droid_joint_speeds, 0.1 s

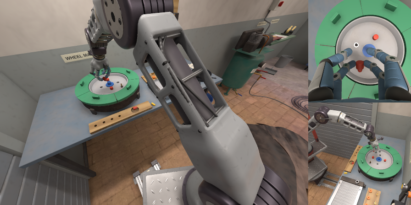R joints -34 46 67 8 46 70, 934 456 184, 25 29 -92, 75 -66 -1, 34, tips 18 -25 147, 18 25 147, -18 17 147, -18 -17 147. Torso joints 379. Base. Camera 303 181 551, 69 -8 -72, -11 -99 0

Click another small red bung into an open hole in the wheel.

[0.02, 0.00, 0.00, 0.04, 0.01, -0.09, 0.73, 0.000, 0.000, 0.000, 0.000, 0.000, 0.000, 0.000, 0.000, 0.000, 0.000, 0.000, 0.000, 0.000, 0.000, 0.000, 0.00]
